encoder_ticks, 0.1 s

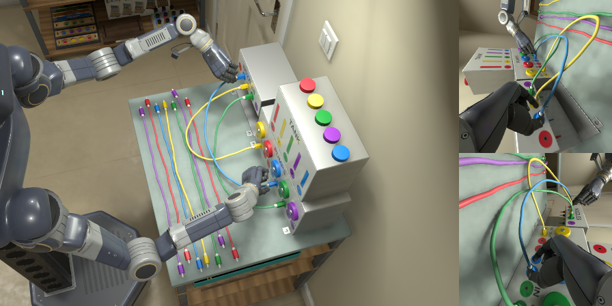R joints 18 46 -31 58 60 -55 -107, 703 -121 914, 71 -1 -70, 1 100 0, 10, tips 15 29 124, 15 64 125, 6 44 74, -10 41 64, -22 39 59. L joints 34 63 -37 53 77 -72 -111, 706 258 1021, 70 -1 -72, 1 100 0, 10, tips 15 -29 124, 15 -64 125, 7 -44 74, -10 -40 66, -22 -39 58. Torso joints 609. Base. Camera 331 -653 2194, 20 46 -87, 95 -30 6
2250,2571,1699,2704,2726,1417,835,10,15,29,124,15,64,125,6,44,74,-10,41,64,-22,39,59,2435,2765,1627,2651,2924,1234,790,10,15,-29,124,15,-64,125,7,-44,74,-10,-40,66,-22,-39,58,609,0,0,2048

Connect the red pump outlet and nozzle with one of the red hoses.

2278,2537,1689,2805,2673,1393,916,9,15,30,124,15,64,125,6,44,74,-10,41,65,-21,39,59,2496,2724,1597,2801,2890,1234,901,10,15,-29,124,15,-63,125,7,-44,74,-10,-40,66,-21,-39,59,609,0,0,2048
